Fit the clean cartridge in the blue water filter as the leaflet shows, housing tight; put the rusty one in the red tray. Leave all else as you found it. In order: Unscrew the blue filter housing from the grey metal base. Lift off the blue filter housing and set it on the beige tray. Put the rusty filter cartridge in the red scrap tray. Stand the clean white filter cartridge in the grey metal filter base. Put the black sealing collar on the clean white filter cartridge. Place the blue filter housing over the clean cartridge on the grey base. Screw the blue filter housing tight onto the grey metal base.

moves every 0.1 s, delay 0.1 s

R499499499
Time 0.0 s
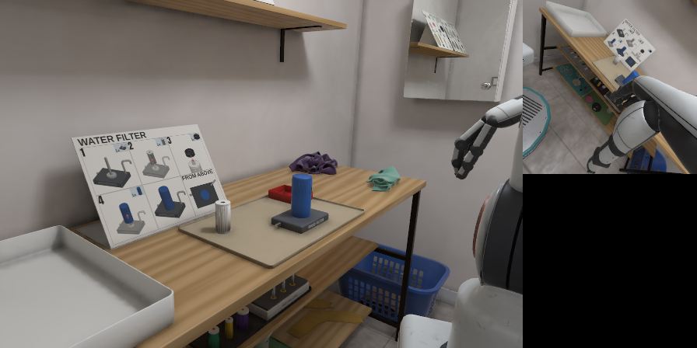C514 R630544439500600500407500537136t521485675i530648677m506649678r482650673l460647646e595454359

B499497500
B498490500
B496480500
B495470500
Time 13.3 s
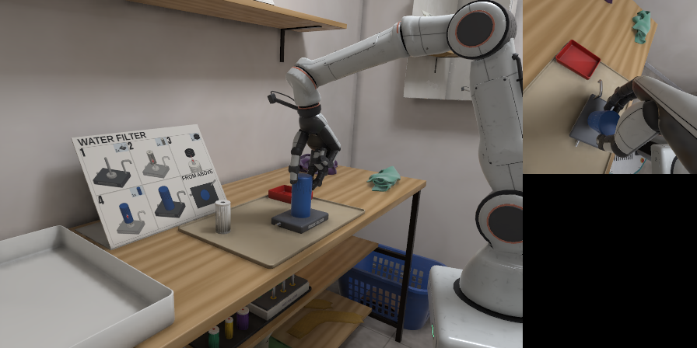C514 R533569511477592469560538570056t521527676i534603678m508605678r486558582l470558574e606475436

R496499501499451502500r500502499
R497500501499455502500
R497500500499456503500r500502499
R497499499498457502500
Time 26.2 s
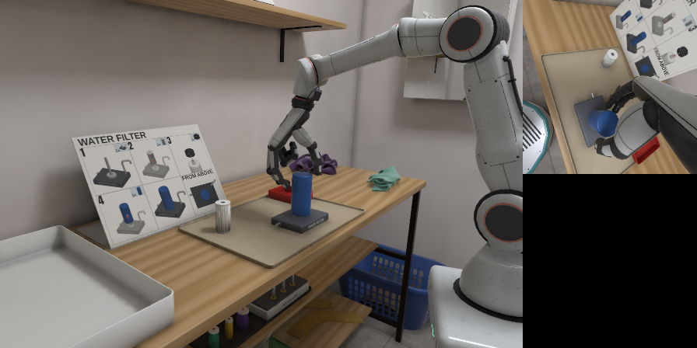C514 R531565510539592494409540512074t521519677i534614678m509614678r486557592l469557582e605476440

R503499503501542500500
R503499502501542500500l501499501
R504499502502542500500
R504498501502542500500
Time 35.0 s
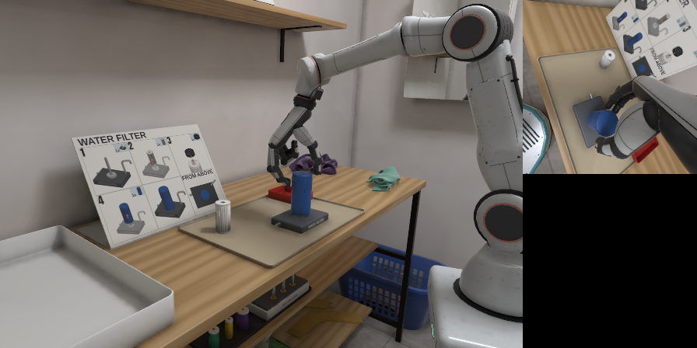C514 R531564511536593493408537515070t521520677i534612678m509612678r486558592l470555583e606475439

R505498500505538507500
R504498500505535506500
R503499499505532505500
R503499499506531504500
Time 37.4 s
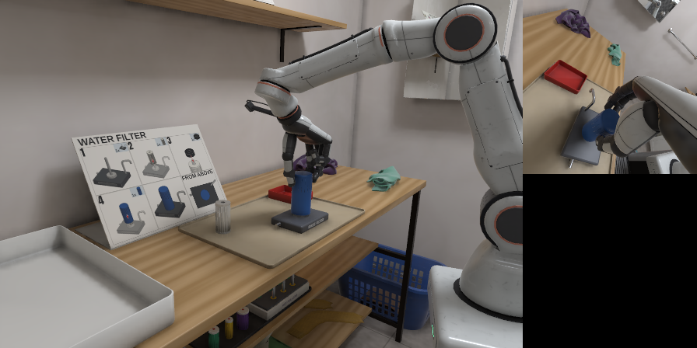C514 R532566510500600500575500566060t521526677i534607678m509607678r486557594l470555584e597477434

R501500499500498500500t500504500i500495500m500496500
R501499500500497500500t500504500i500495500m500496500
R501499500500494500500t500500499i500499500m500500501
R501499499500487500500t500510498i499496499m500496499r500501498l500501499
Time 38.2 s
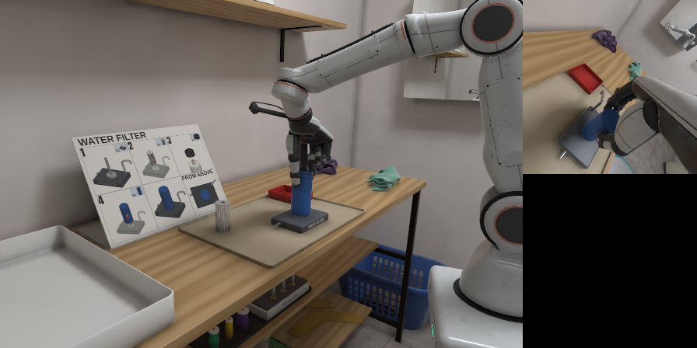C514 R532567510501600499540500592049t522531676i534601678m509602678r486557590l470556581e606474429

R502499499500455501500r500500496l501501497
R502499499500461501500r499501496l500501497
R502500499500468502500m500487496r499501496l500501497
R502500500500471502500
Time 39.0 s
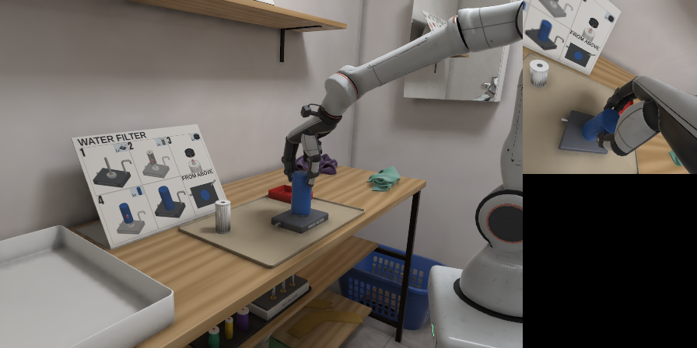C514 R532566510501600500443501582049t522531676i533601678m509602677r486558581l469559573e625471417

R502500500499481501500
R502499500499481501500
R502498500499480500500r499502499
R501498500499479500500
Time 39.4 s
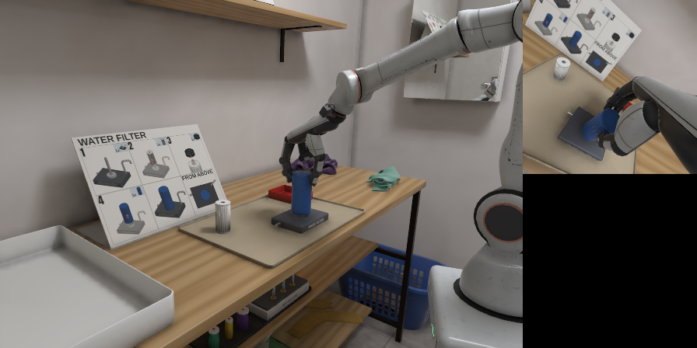C514 R533566510501600500421500562049t522531676i534601678m509602677r486560580l469559573e625471418

R501498500499480501500
R501497500499478501500
R501497500499475500500
R500497501499479501500
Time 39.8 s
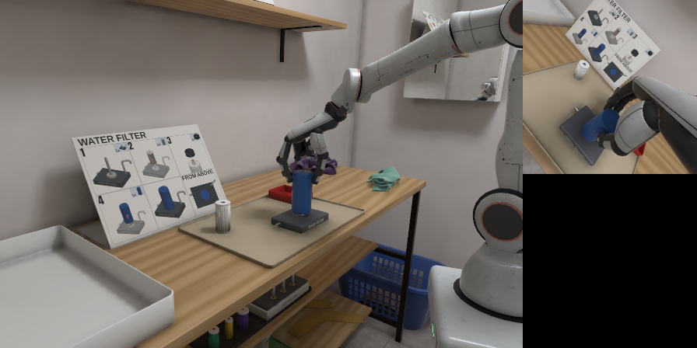C514 R533565510500600501406500533049t522531676i534601678m509602677r486561580l469559573e622471422

R500498501499489501500
hold
R500499499499500500500
hold
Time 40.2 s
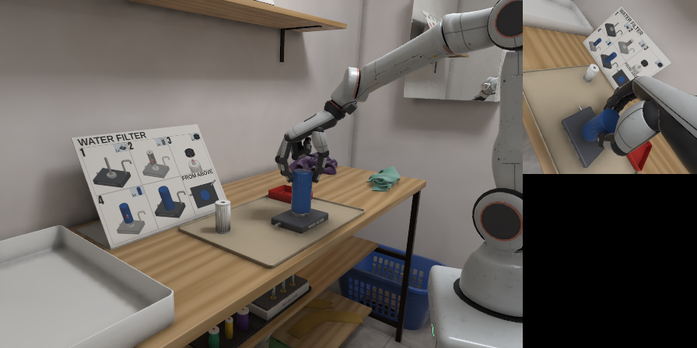C514 R532565510500600501402500518049t522531676i534601678m509602677r486561580l469559573e620471426

R501492500
R501477500
R500462499
R500454500
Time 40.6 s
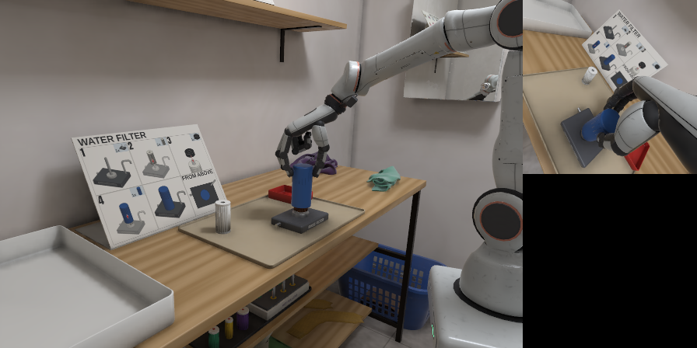C514 R533558510500600500402500518049t522531676i534601678m509602677r486561580l469559573e620471425

R499453497
R495456492
R488465481
R478484467
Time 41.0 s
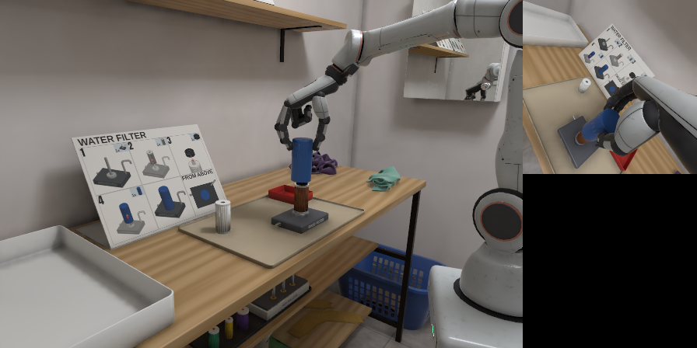C514 R531539508499600500402499519049t522531676i534601678m509602677r486561580l469559573e622471422

R471498457
R470504454
R473511457
R477526464
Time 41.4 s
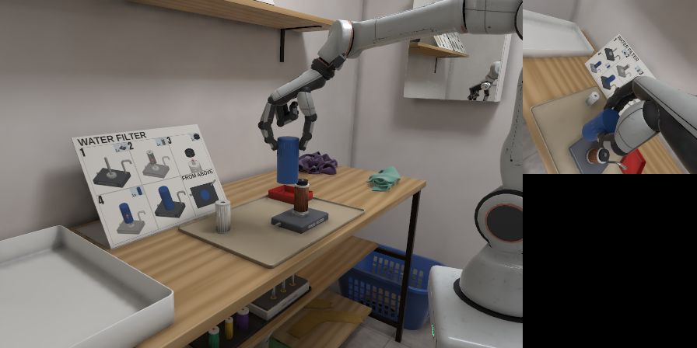C514 R519538490501600500402501519049t522531676i534601678m509602677r486561580l469559573e625471417

R484541474
R493550487
R499549496
R501541500
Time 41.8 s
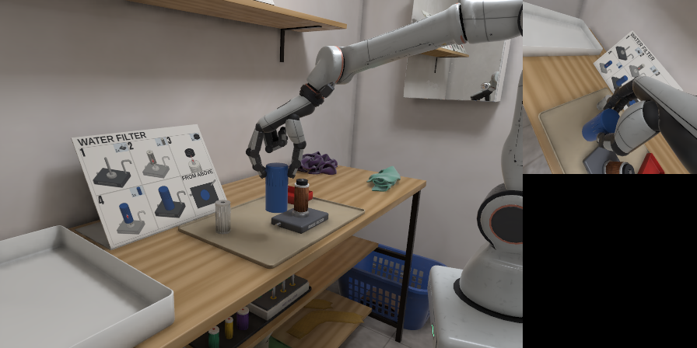C514 R513557481501600500402501518049t522531676i534601678m509602677r486561580l469559573e625471417

R501527501
R502512501
hold
R501499500
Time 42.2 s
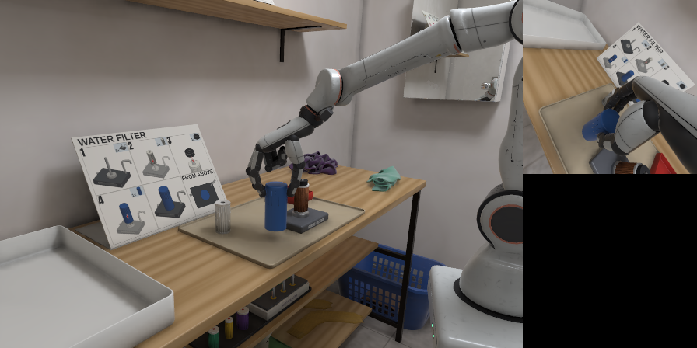C514 R513566481500600500402500518049t522531676i534601678m509602677r486561580l469559573e623471419

hold
R500505500500500499500
R501515500
R501520500499500499500
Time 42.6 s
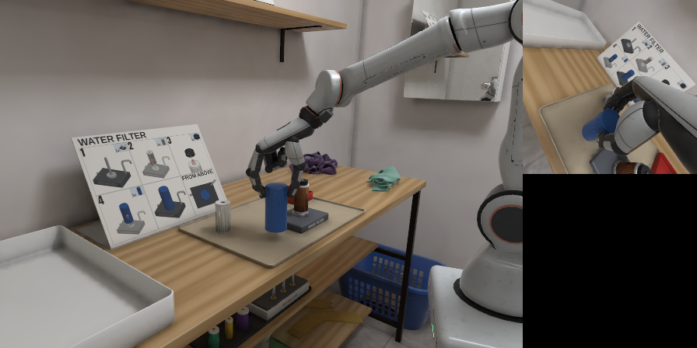C514 R512568481501600500402501519049t522531676i534601678m509602677r486561580l469559573e623471419

R501518500
R500511500
R501504500
R501502500
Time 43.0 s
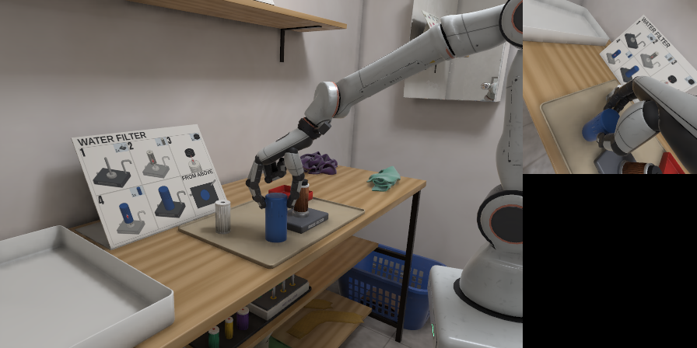C514 R513574481501600499402502519049t522531676i534601678m509602677r486561580l469559573e620471421

hold
hold
R500502500500499499500t501515497i499493499m500493498
Rt500501500i500499500m500499500
Rt500499500i500501500m500501500
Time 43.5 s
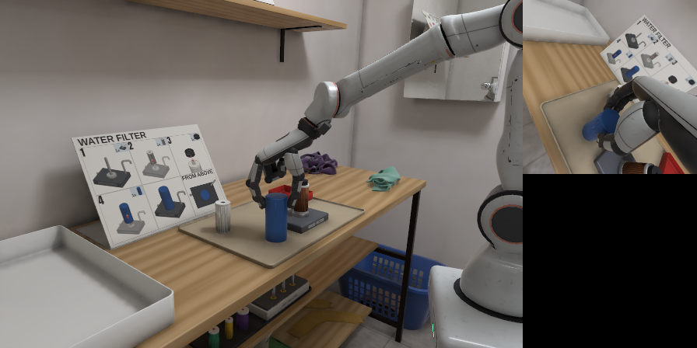C514 R512574481502600499402502518050t522530676i534601678m509602677r486561580l469559573e620471422

R501500500500501500500t500499500i500502500m500502500
R501489500t500499500i500503500m500503500
R501474500501500501500t500499500i500503500m500503500
R501462501t500493500i500508500m500508500r500499502l501498503
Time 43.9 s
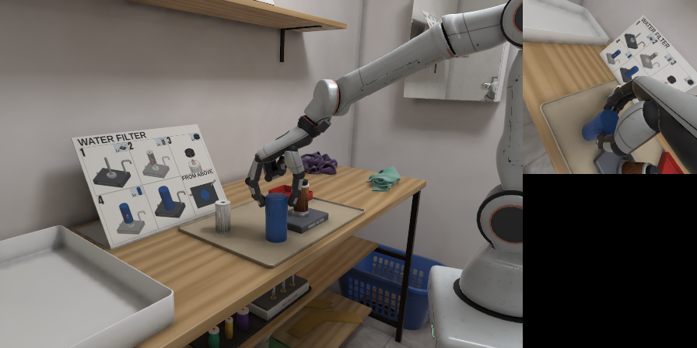C514 R513571481502600499402502519055t522527677i534604678m509605677r486561580l469559573e620471421

R503458504500500501500t500492500i500509500m500508500r500500505l500499505
R511468517r500498506l501496506
R520482529r501495506l501498507
R524493537i499501500r500497506l501499506
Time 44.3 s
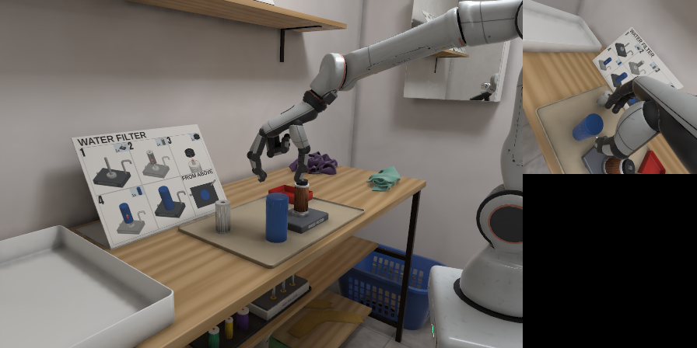C514 R516557486500600500402500519072t521520677i534613678m509613677r486559586l469556579e625471418

R526498539r500498505
R526500540l500500502
R525500537r500500503
R521500530l501500501
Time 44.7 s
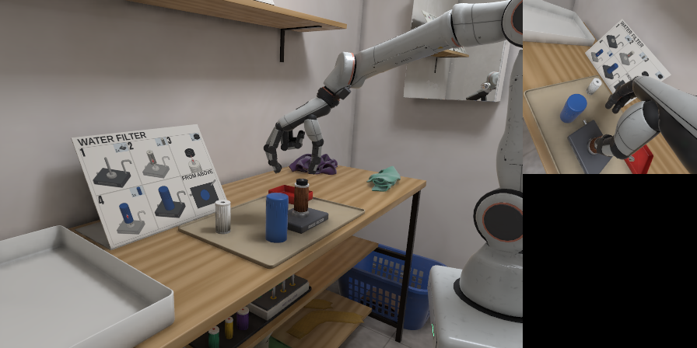C514 R527556502500600499402500518072t522519677i533613678m509613677r486556592l469555584e622471421

R515500522r500501502l501500501
R508500512
hold
hold
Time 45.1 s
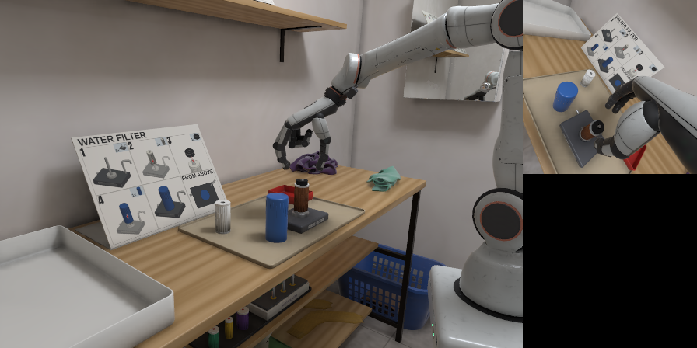C514 R532556511500600499402500518072t521519677i533613678m509613677r486557594l470555585e620471425

R500499499
R500501499t500503500i500497500m500498500
R500510499t500505500i500495500m500496500
R500521499t500505500
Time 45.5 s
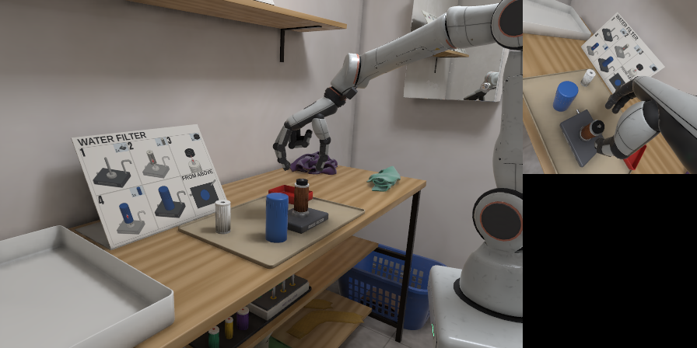C514 R532556510500600500402500518070t522521677i533611678m509612677r486557594l470555585e620471425

R500529499t499500500i500501500m500501500
R501530499t500505499i500498500m500498500r500500499l500500499
R501527499t500501500r499500500l500500499
R501522499t500504500i500498500m500498500
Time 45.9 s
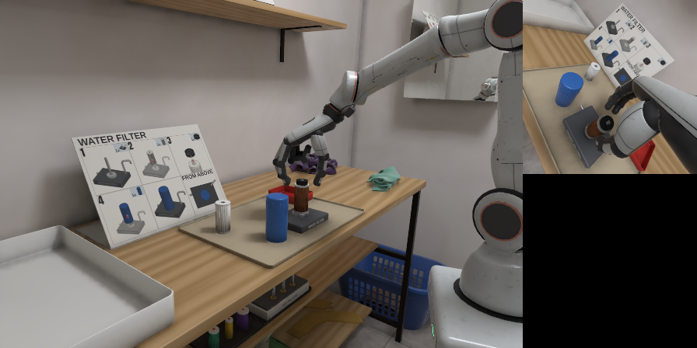C514 R532569510501600499402501518062t521526676i533608678m509609677r486557593l470555584e619472427

R500511500501500501500t501511499i500495500m500495500r500501497l501501497
R500503499t500501500i500499500m500500501r501500500l501500500
Rt500496500i500501500m500500501r500500501
hold
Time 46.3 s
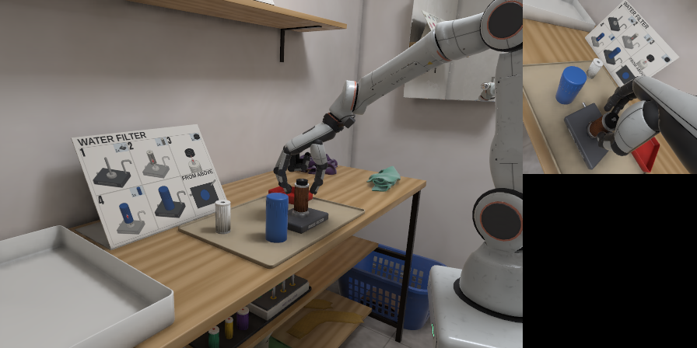C514 R532573510500600500402500518054t522530676i533605678m509607678r486557592l470556583e618472429

R501499500t500502500i500497500m500497499l500500501
Rm500494499
Ri500496500m500495500
Rt500503500i500496500m500496500
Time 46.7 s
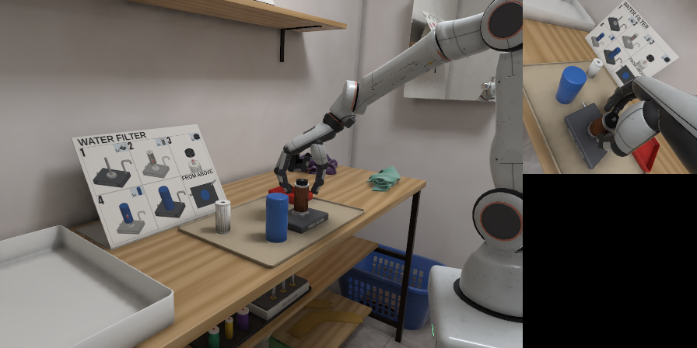C514 R532573510500600500402500518052t522530676i533603678m509603677r486557594l470555585e618472429

Rt500503500i500496500m500496500
Rt499503500i500496500m500495500
Rt499503500i500496500m500496500
Rt500503500i500496500m500496500
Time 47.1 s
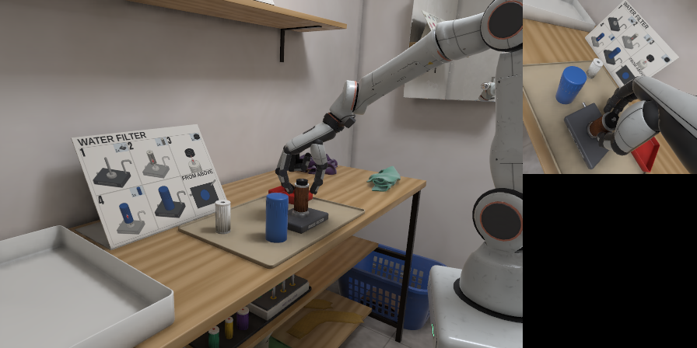C514 R532573510500600500402500518043t521533676i533598678m509597678r486557594l470555585e618472429

Rt500504500i500496500m500496500
Rt500504500i500496500m500496500
Rt500504500i500496500m500501500
Rt500499500i500501500m501500500
Rt500505499i500499499m500497499r500500499l500500499
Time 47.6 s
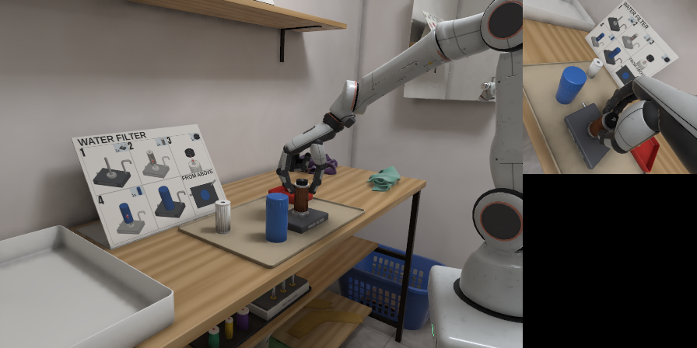C514 R532573510500600500402500518037t521536677i533594678m509595678r486557594l470555585e618472429

Rt501511497i500495498m500494498r500500496l501500496
Rt501515497i499493499m499493498
Rr500500496l501501496
Ri499493499m500493498r500500496l501501496
Rr500501496
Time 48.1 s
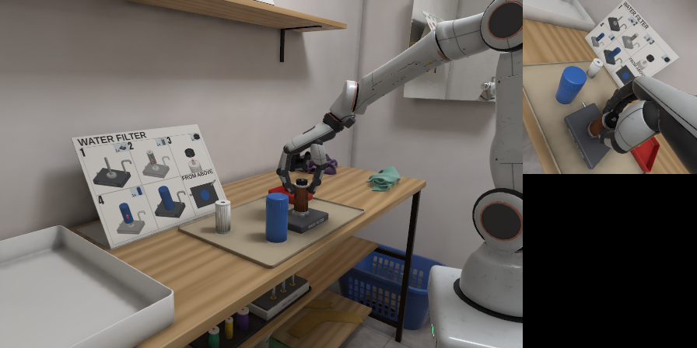C514 R532573510500600500402500518034t521538676i533593678m509594678r486557589l470556580e618472429

R500497500r500501496l500501497
R500485500t501514497r500501496l500501497
R500471500
R500460500r500501497l500501497
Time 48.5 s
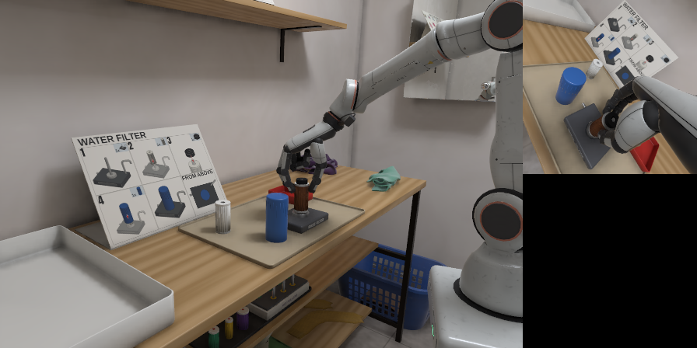C514 R532571510500600500402500518034t521538676i534593678m509593678r486557584l470558576e618472428

R500456500
R500454500r499502498l500501498
R500456504
R500472521
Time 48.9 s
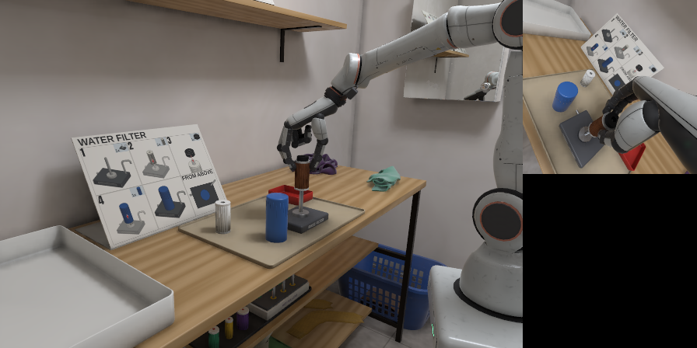C514 R532553510500600501402500518034t521538676i534593678m509593678r486559581l469559573e621471424

R499488540r500502498
R499501551
R499504554
R500506554
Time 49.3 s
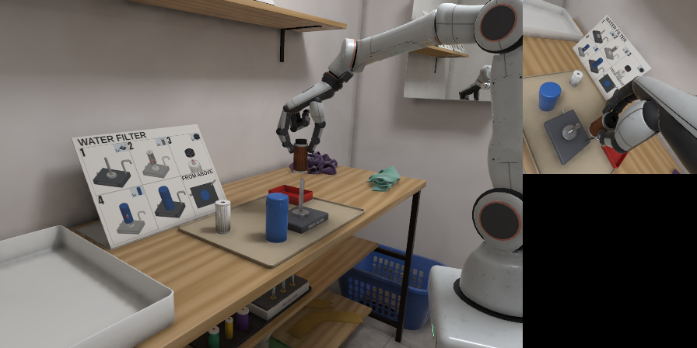C514 R532546525500600500402500518034t521538676i534593678m509593678r486561579l469559572e616473434

R500505553
R499505553
R499506552
R499512552
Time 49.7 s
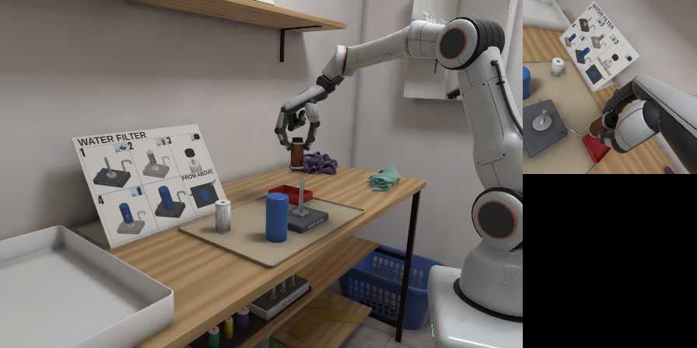C514 R532548548500600499402500518034t521538676i534593678m509593678r486561579l469559572e608481455

R499518548
R500530535
R500540521
R500539509
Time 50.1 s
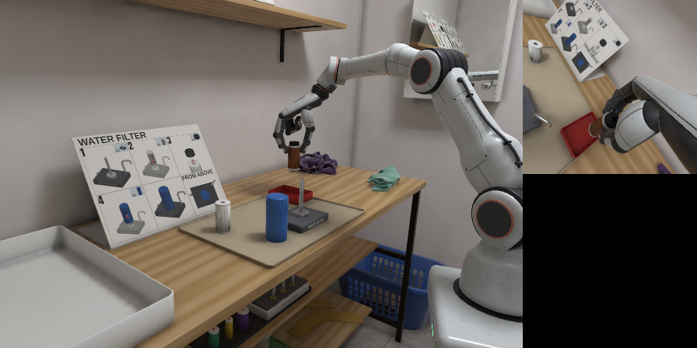C514 R531557569501600499402501518034t521538676i534593678m509593678r486561579l469559572e603494473

R500530501
R501515498
hold
R500498498
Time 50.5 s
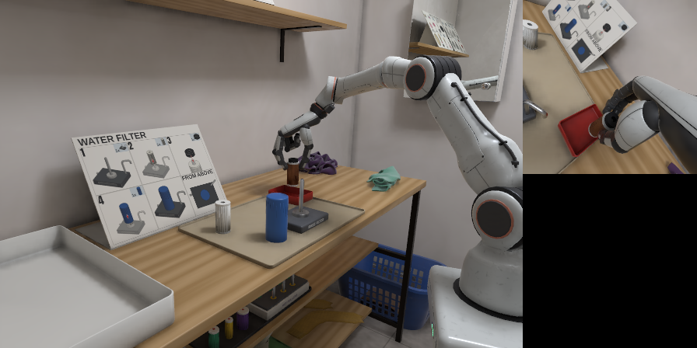C514 R531571572500600500402500518034t521538676i534593678m509593678r486561579l469559572e603496475

hold
hold
hold
R501498498
R501497498
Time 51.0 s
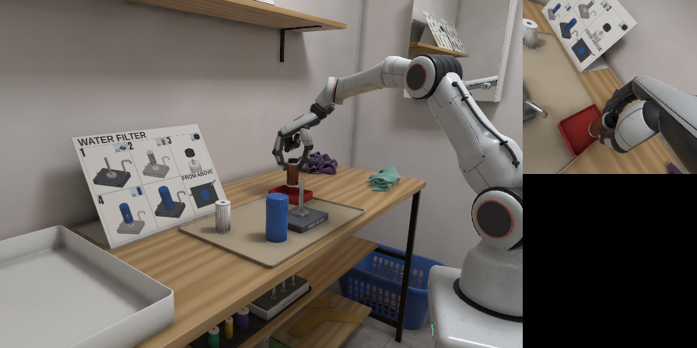C514 R531571571500600500402500518034t521538676i534593678m509593678r486561579l469559572e603496475

hold
hold
hold
R497503490
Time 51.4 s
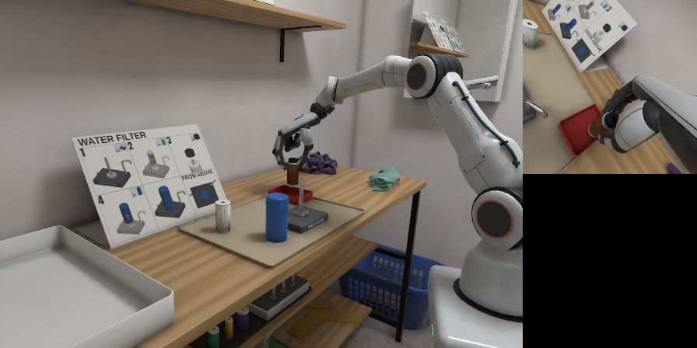C514 R531570571500600500402500518034t521538676i534593678m509593678r486561579l469559572e603495475

R494508483
R495516487
R499521495
R501520499
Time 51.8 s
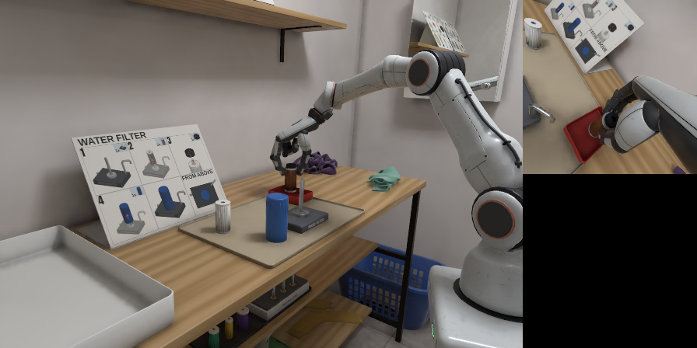C514 R529576567500600501402500518034t521538676i534593678m509593678r486561579l469559572e602493472

R501513499
R501505498
R501500498500500500500
R501500499t502514497
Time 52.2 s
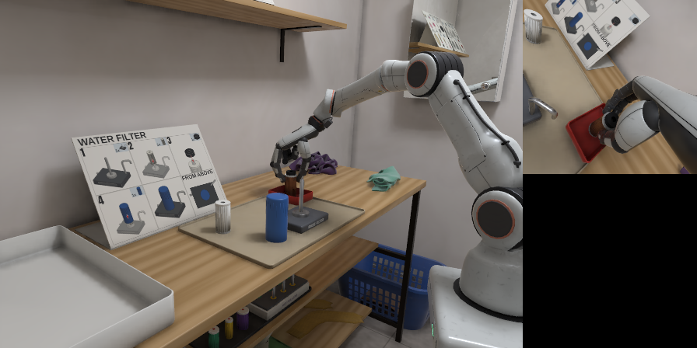C514 R529581567500600500402500518034t521538676i534593678m509593678r486561579l469559572e602494473

hold
Rt502510498i499495499m500495498
R501500498500499500500t500504499i500498499m500498499
Rt500499500i500501500m500501500
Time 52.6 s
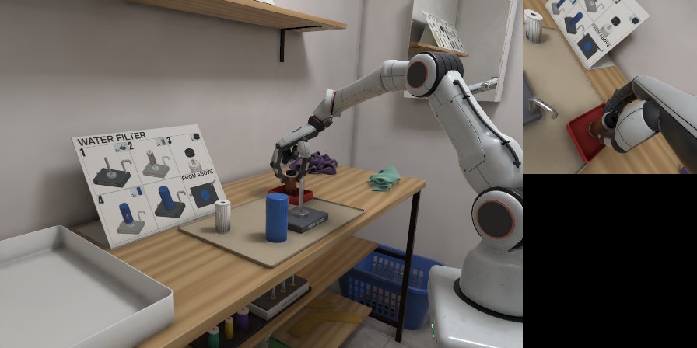C514 R529581567500600500402500518034t522537676i534593678m509593678r486561579l469559572e602494473

Ri500501500m500501500
R500497499500501500500t500498500i500502500m500502500
R500485499t500498500i500503500m500503500
R500470499t500495500i500507500m500506500r500499502l500499502
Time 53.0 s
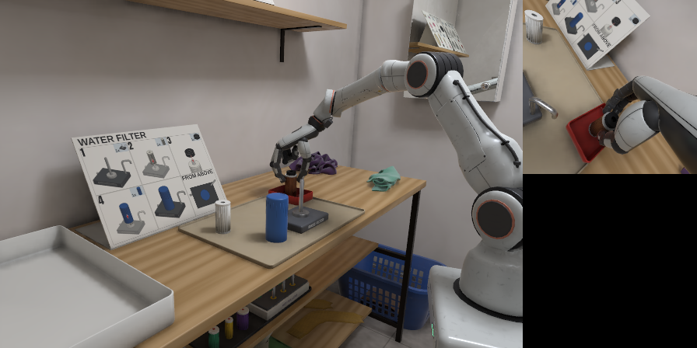C514 R529580567500600500402500518039t522535677i534595678m509596678r486561579l469559572e602494473

R499457497t500490500i500511500m500511500
R496454492i500510500m500510500r500497508l501498507
R487463480r500498506l501499505
R478475467
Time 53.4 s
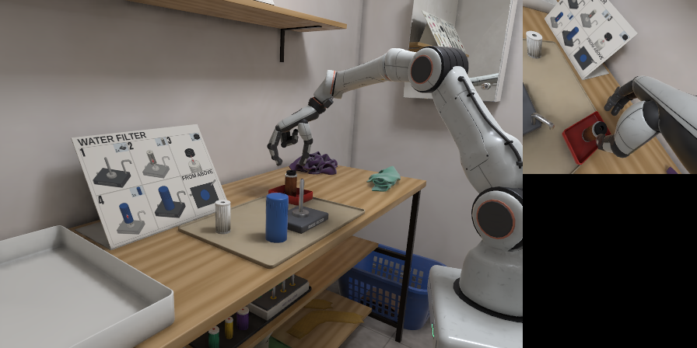C514 R528563565500600500402500518060t521526676i534607678m509607678r486558585l469557577e603492470

R473488459i500501500r500498505l501498504
R472496458l501498504
R471499457r500499504l501499504
R471499456r500500502
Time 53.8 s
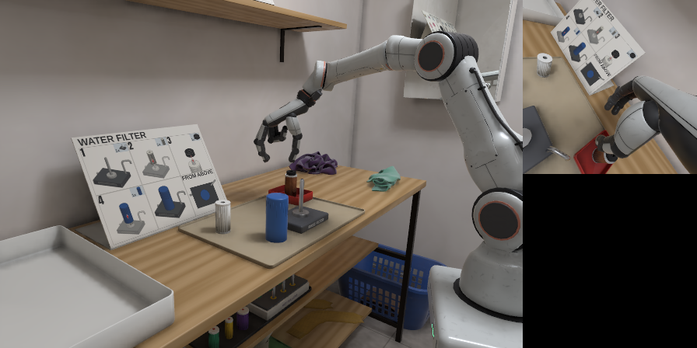C514 R516559548500600500402500519062t521525676i534608678m509608678r486556591l470555582e601485460

R472498456r500501502l500501502
R472499457
R472499458l500500501
R472499457
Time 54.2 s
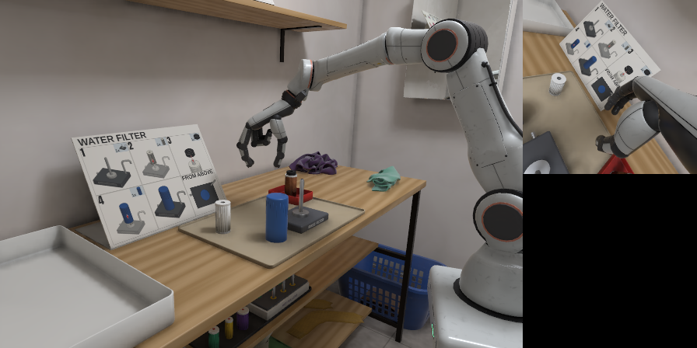C514 R503559530500600500402500519062t521525676i534608678m509608678r486557593l470556585e600481450

R472498458
R472498457
R472499457
R472499458
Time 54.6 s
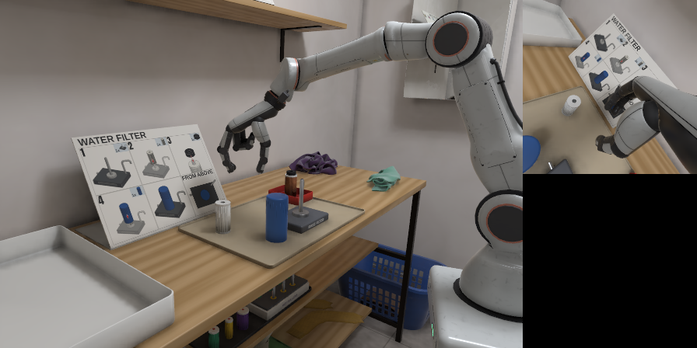C514 R490559511500600500402500519062t521525676i534608678m509608678r486557593l470555585e599479443

R472500459
R474503461
R483512473
R493518487
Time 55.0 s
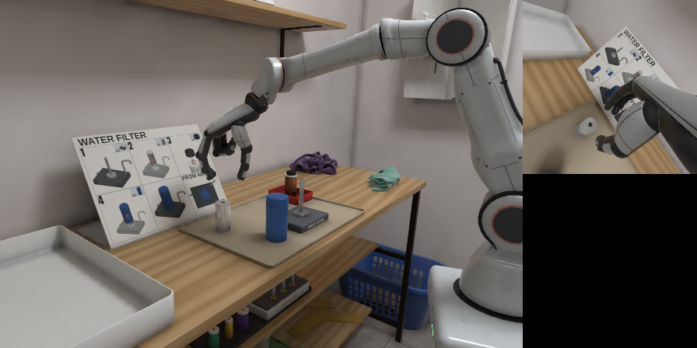C514 R477560494501600500402501518062t522525676i534608678m509608678r486557593l470555585e596478438

R500514497
hold
hold
hold
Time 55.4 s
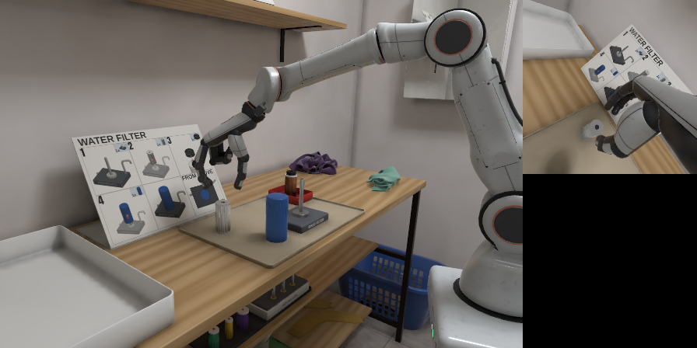C514 R476565493500600500402500518062t522525676i534608678m509608678r486557593l470555585e595478437

hold
hold
hold
R501500501
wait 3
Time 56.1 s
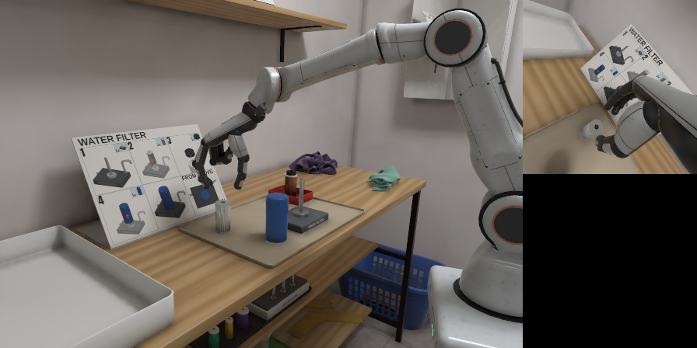C514 R476565493500600500402500518062t522525676i534608678m509608678r486557593l470555585e594479438

R502509497
R502520495
R501527496
R501528498
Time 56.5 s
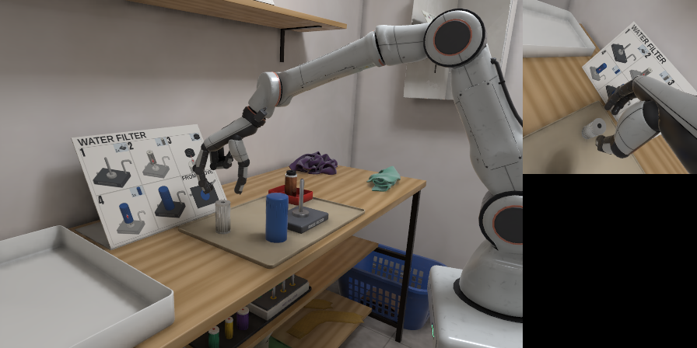C514 R477570492500600500402500518062t522525676i534608678m509608678r486557593l470555585e594479438

R501526499
R501520500
R501509500
R502503500
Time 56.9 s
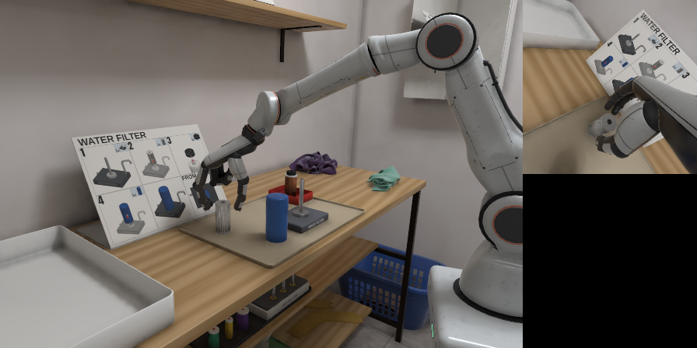C514 R476581492500600500402500518062t522525676i534608678m509608678r486557593l470555585e591480439

hold
hold
Rt500503500i500497500m500497500
Rt500505500i500495500m500495500
Ri500495500m500495500
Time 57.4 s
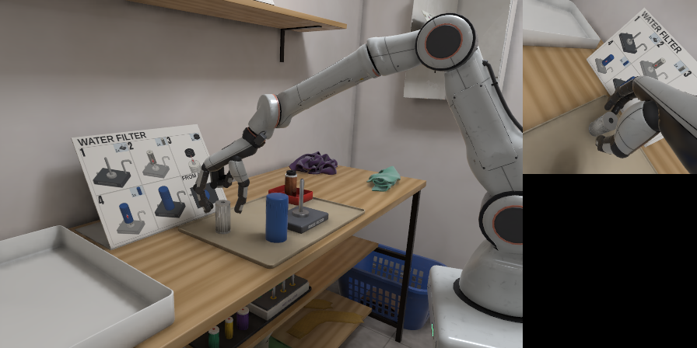C514 R477582492500600500402500518061t522525677i534607678m509607678r486557593l470555585e591480439

Rt500504500i500495500m500495500
Rt500504500i500495500m500495500
Ri500495500m500495500
Rt500504500i500495500m500495500
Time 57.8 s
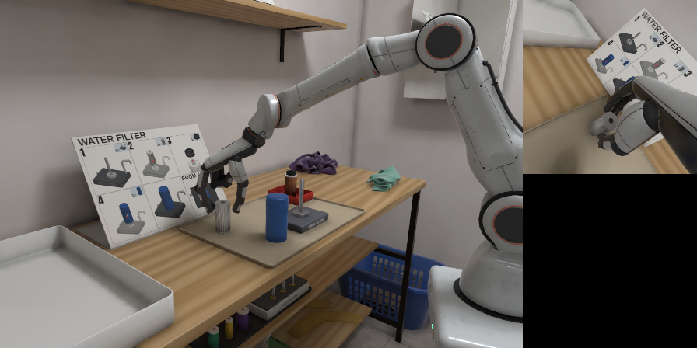C514 R477582492500600500402500518048t522531677i534600678m509600678r486557593l470555585e591480439

Rt500504500i500495500m500495500
Rt499504500i500495500m500495500
Rt499504500i500495500m500495500
Rt499500500i500495500m499500500
